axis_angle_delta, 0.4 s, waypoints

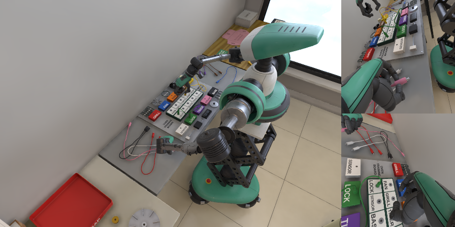R 420 48 962, -12 3 -99, 59 81 -4, 15, tips 17 26 106, 17 68 108, 7 43 75, -10 40 66, -22 40 59. L 277 390 876, -9 -5 -99, -46 89 0, 1, tips 18 -35 106, 18 -57 108, 7 -45 62, -10 -43 56, -22 -42 51. Base. Camera -98 951 1942, 37 -55 -75, -83 -56 0

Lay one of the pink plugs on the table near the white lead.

right position: -1.1 -6.9 -0.5; rotation: 0.26 0.04 0.97 18.7; gripper: 1.5; thumb: 0.1 0.0 0.0; index: 0.0 0.1 0.1; middle: 0.0 0.0 0.0; ring: 0.0 0.0 0.0; little: 0.0 0.0 0.0
left position: -3.4 3.4 0.3; rotation: 0.16 0.33 -0.93 18.6; gripper: 0.0; thumb: 0.2 -1.6 -0.9; index: 0.4 1.5 -1.1; middle: 0.0 0.1 0.1; ring: 0.0 0.1 0.0; little: 0.0 0.0 0.0
base: 0.0 0.0 0.0
